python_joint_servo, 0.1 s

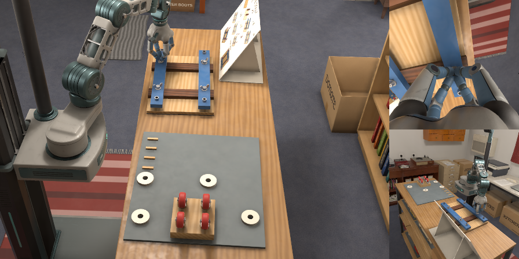R joints -75 16 38 75 0 68 -64, 341 561 85, 0 0 -100, -54 84 0, 6, tips 0 -13 157, 14 0 157, 0 12 157, -14 0 157. Torso joints 588. Base. Camera 514 -1280 1308, -1 75 -67, 100 3 2
arm.servo_j([-1.318, 0.286, 0.655, 1.301, 0.002, 1.187, -1.110])
arm.gripper.move(0.006)
arm.move_thumb(0.000, -0.013, 0.157)
arm.move_index(0.014, 0.000, 0.157)
arm.move_middle(0.000, 0.012, 0.157)
arm.move_ring(-0.014, 0.000, 0.157)
torso.move(0.588)
base.move(0.000, 0.000, 0.000)

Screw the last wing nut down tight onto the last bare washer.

arm.servo_j([-1.323, 0.292, 0.663, 1.303, 0.003, 1.178, -1.059])
arm.gripper.move(0.000)
arm.move_thumb(0.000, -0.010, 0.155)
arm.move_index(0.011, -0.001, 0.156)
arm.move_middle(-0.001, 0.009, 0.156)
arm.move_ring(-0.010, -0.001, 0.155)
